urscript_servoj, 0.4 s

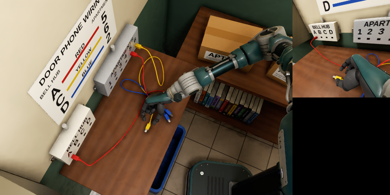R joints -7 50 -27 105 34 -20 65, 458 -172 57, 17 66 -73, 97 -26 -1, 14, tips 15 26 124, 15 68 125, 7 44 74, -10 40 66, -21 39 59. Torso joints 902. Base. Camera 413 198 1112, 6 -40 -91, -99 -13 -1
servoj([-0.1216, 0.8725, -0.4750, 1.8258, 0.5910, -0.3538, 1.1303])
rq_move(217)
set_thumb([0.015, 0.026, 0.124])
set_index([0.015, 0.068, 0.125])
set_middle([0.007, 0.044, 0.074])
set_ring([-0.010, 0.040, 0.066])
set_little([-0.021, 0.039, 0.059])
set_torso([0.902])
set_base([0.000, 0.000, 0.0000])

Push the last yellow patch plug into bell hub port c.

servoj([-0.1016, 0.8411, -0.5125, 1.7716, 0.5798, -0.3132, 1.0926])
rq_move(216)
set_middle([0.007, 0.044, 0.073])
set_little([-0.022, 0.039, 0.059])
set_base([0.000, 0.000, 0.0001])
